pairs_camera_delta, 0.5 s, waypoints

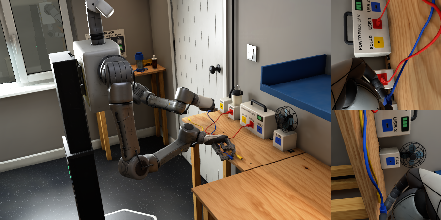R 302 219 1585, 52 77 -37, 85 -48 19, 0, tips 18 40 122, 19 63 124, 7 48 69, -11 46 61. L 253 3 1977, 29 30 91, -95 -5 31, 4, tips 17 -37 122, 18 -66 124, 7 -48 71, -11 -45 63. Camera 845, -7 -92 -38

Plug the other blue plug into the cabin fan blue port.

R: position x=+4 y=+10 z=+5 rotation rx=-0.3 ry=-0.3 rz=-0.1 thumb thumb_x=+0 thumb_y=+3 thumb_z=-1 index index_x=+1 index_y=-3 index_z=-2 middle middle_x=+0 middle_y=-1 middle_z=+1 ring ring_x=+0 ring_y=+0 ring_z=+1 | L: position x=+0 y=+0 z=+0 rotation rx=+0.3 ry=-0.4 rz=+0.0 grip=-4 thumb thumb_x=+0 thumb_y=-3 thumb_z=-1 index index_x=+0 index_y=+5 index_z=-2 middle middle_x=+0 middle_y=+0 middle_z=-1 ring ring_x=+0 ring_y=+0 ring_z=-1
